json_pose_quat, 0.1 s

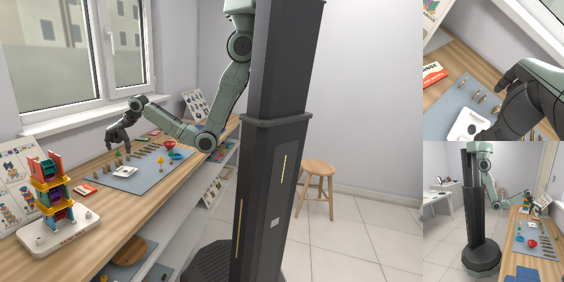R 472 402 157, 1 -1 -100, 79 61 0, 60, tips 20 2 149, 20 110 150, 8 52 89, -13 49 80. Base. Camera -619 633 595, 76 -55 -35, -57 -82 4
{"arm": {"position": [0.472, 0.402, 0.157], "rotation": [0.006, 0.443, 0.896, -0.001], "gripper": 0.060, "thumb": [0.020, 0.002, 0.149], "index": [0.020, 0.110, 0.150], "middle": [0.008, 0.052, 0.089], "ring": [-0.013, 0.049, 0.080]}, "base": [0.000, 0.000, 0.000]}

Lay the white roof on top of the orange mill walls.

{"arm": {"position": [0.479, 0.384, 0.112], "rotation": [0.001, 0.435, 0.900, 0.001], "ring": [-0.013, 0.048, 0.079]}}
